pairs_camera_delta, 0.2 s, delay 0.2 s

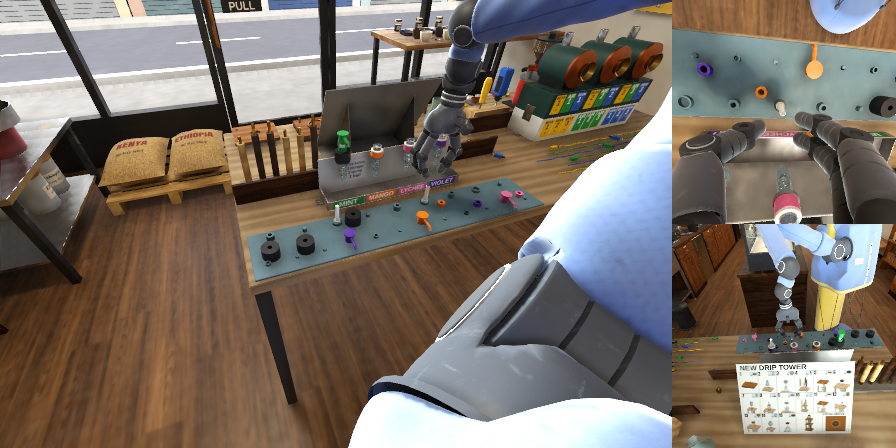R 272 -159 860, -9 79 61, -94 14 -32, 36, tips 0 -36 177, 15 23 178, -15 24 178. Base. Camera 1374, 0 -75 -66

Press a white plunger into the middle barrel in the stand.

position x=+0 y=+15 z=+12 rotation rx=+0.1 ry=+0.0 rz=+0.0 grip=-14 thumb thumb_x=+0 thumb_y=+10 thumb_z=-1 index index_x=+0 index_y=-6 index_z=-1 middle middle_x=+0 middle_y=-7 middle_z=-1 | base forward=+0 left=+0 turn_left=+0.0
